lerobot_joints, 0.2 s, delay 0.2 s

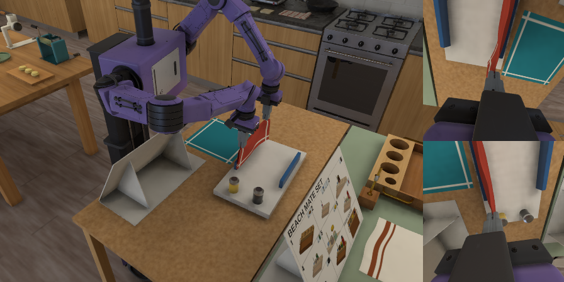R joints 103 27 74 102 -52 -93 18, 464 -52 979, -1 -1 -100, 99 -14 -1, 2. L joints 145 -7 9 104 14 -48 -76, 494 163 979, -1 0 -100, -99 14 1, 1. Torso joints 786. Base. Camera 731 -967 1724, -31 73 -61, 92 40 0
{"right_j1.pos": 103.1, "right_j2.pos": 27.3, "right_j3.pos": 73.6, "right_j4.pos": 101.9, "right_j5.pos": -52.4, "right_j6.pos": -93.3, "right_j7.pos": 17.9, "right_grip.pos": 2, "left_j1.pos": 145.3, "left_j2.pos": -7.1, "left_j3.pos": 8.6, "left_j4.pos": 103.8, "left_j5.pos": 14.3, "left_j6.pos": -47.9, "left_j7.pos": -75.5, "left_grip.pos": 1, "t1.pos": 786.3, "forward.pos": 0.0, "left.pos": 0.0, "turn_left.pos": 0.0}

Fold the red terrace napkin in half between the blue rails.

{"right_j1.pos": 97.6, "right_j2.pos": 25.8, "right_j3.pos": 72.3, "right_j4.pos": 95.3, "right_j5.pos": -58.0, "right_j6.pos": -89.7, "right_j7.pos": 12.4, "right_grip.pos": 0, "left_j1.pos": 135.6, "left_j2.pos": -8.5, "left_j3.pos": 7.5, "left_j4.pos": 95.4, "left_j5.pos": 13.0, "left_j6.pos": -45.8, "left_j7.pos": -75.9, "left_grip.pos": 0, "t1.pos": 786.2, "forward.pos": 0.0, "left.pos": 0.0, "turn_left.pos": 0.0}
